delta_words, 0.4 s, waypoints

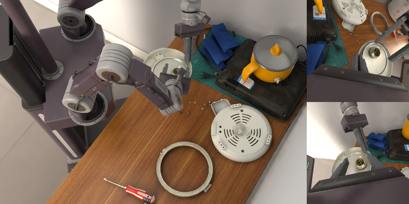R -7 1232 745, 9 56 83, 97 12 -19, 70. L 43 1275 822, -5 81 -59, -85 -34 -40, 4. Camera 2165, -7 89 44, 100 8 0

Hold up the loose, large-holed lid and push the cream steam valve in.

R left 7 up 8 near 40 tipaway 8 cw 5 tipleft 15 L right 0 tipaway 0 close 4
